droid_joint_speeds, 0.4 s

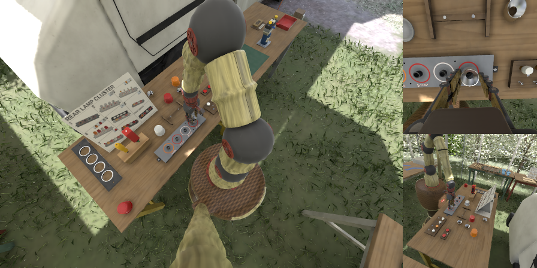R joints 12 5 39 114 0 23 -25, 423 -82 72, -1 0 -100, 24 -97 0, 47. Torso joints 268. Base. Camera 23 155 895, 31 -24 -92, -60 -80 0

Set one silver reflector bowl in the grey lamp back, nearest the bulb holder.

[-0.02, 0.09, 0.07, -0.04, 0.00, -0.12, 0.02, 0.66, 0.000, 0.000, 0.000, 0.000]
